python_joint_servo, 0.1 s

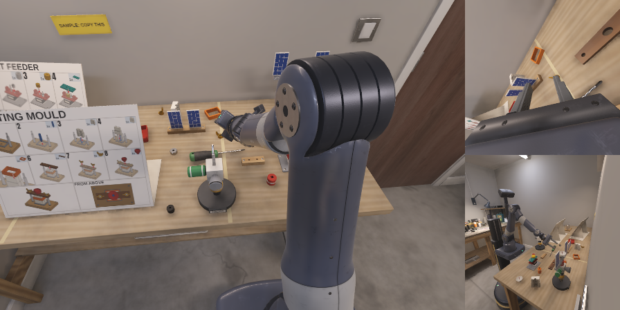R joints -9 30 99 139 8 84, 633 116 1007, 80 22 -56, -21 -77 -61, 45. Torso joints 484. Base. Head -5 47. Camera 20 147 1510, 68 -6 -73, -9 -100 0
arm.servo_j([-0.166, 0.532, 1.729, 2.423, 0.132, 1.475])
arm.gripper.move(0.045)
torso.move(0.484)
base.move(0.000, 0.000, 0.000)
head.move(-0.087, 0.820)

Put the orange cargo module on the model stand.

arm.servo_j([-0.166, 0.545, 1.703, 2.449, 0.065, 1.462])
head.move(-0.086, 0.820)
